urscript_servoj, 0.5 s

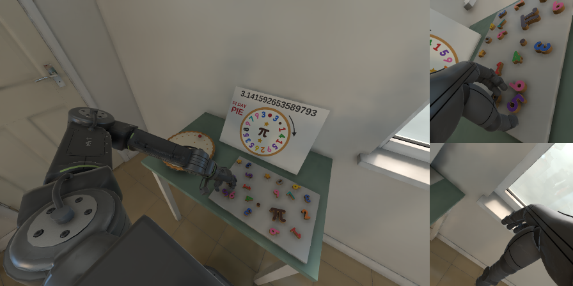R joints 140 67 -126 109 87 -66 41, 521 -318 328, 0 0 -100, 100 0 0, 81, tips 13 -10 103, 18 89 104, 3 90 105, -11 90 102, -24 88 86. L joints 81 71 -113 132 41 -38 40, 392 188 45, -1 0 -100, -76 65 1, 40, tips 12 -13 105, 20 -66 106, 5 -66 105, -8 -33 56, -18 -33 50. Torso joints 709. Base. Camera 121 46 583, 59 41 -69, 57 -82 0
servoj([2.4457, 1.1621, -2.1912, 1.8948, 1.5255, -1.1549, 0.7141]) # right
rq_move(0) # right
set_thumb([0.013, -0.010, 0.103]) # right
set_index([0.018, 0.089, 0.104]) # right
set_middle([0.003, 0.090, 0.105]) # right
set_ring([-0.011, 0.090, 0.102]) # right
set_little([-0.024, 0.088, 0.086]) # right
servoj([1.4086, 1.2432, -1.9661, 2.2955, 0.7228, -0.6607, 0.7046]) # left
rq_move(128) # left
set_thumb([0.012, -0.013, 0.105]) # left
set_index([0.020, -0.066, 0.106]) # left
set_middle([0.005, -0.066, 0.105]) # left
set_ring([-0.008, -0.033, 0.056]) # left
set_little([-0.018, -0.033, 0.050]) # left
set_torso([0.709])
set_base([0.000, 0.000, 0.0000])

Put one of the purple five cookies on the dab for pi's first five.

servoj([1.3803, 1.2448, -1.9533, 2.3008, 0.6621, -0.6675, 0.7679]) # left
rq_move(164) # left
set_thumb([0.012, -0.019, 0.105]) # left
set_index([0.020, -0.060, 0.106]) # left
set_middle([0.005, -0.061, 0.105]) # left
